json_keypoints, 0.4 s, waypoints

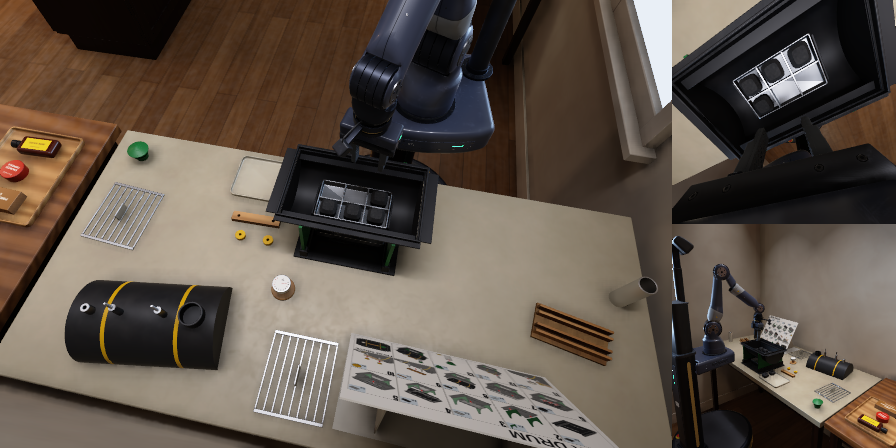R 317 -154 977, -7 4 -100, -38 -92 -1, 49. Base. Camera 818 -218 1630, -47 0 -88, -3 100 1
{"arm": {"points": [325.6, -158.1, 1097.0, 330.2, -121.6, 977.6, 303.6, -185.7, 977.1]}, "base": [0.0, 0.0, 0.000]}

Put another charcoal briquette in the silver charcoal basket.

{"arm": {"points": [283.0, -263.2, 1136.4, 292.6, -222.4, 1018.7, 241.1, -269.0, 1018.8]}, "base": [0.1, 0.1, 0.000]}
